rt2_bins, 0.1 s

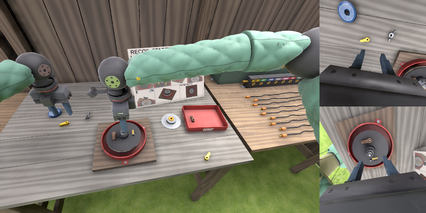R 659 205 133, 0 0 -100, 100 -1 0, 56. L 773 456 102, 0 0 -100, -9 -100 0, 44. Base. Camera 301 167 560, 69 -18 -70, -20 -98 6

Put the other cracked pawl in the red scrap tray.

0 126 139 125 128 128 128 126 128 129 128 128 128 128 153 128 128 128
